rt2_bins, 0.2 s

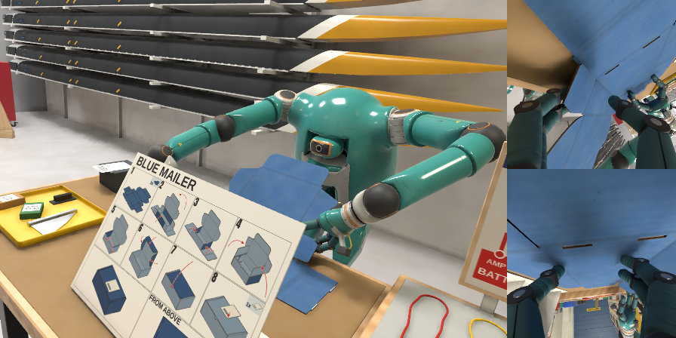R 671 -81 22, -5 68 -73, -100 1 7, 80, tips 0 -49 146, 12 49 146, -12 48 147. L 548 168 54, -1 -70 -71, 77 -47 44, 49, tips 0 33 145, 12 -32 146, -12 -33 147. Base. Camera 1250 510 465, -77 -57 -29, -62 78 10

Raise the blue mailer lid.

0 128 128 128 128 129 129 94 128 128 128 128 128 128 128 128 128 144 120 143 128 127 126 157 128 128 128 128 128 128 128 128 127 128 128 128
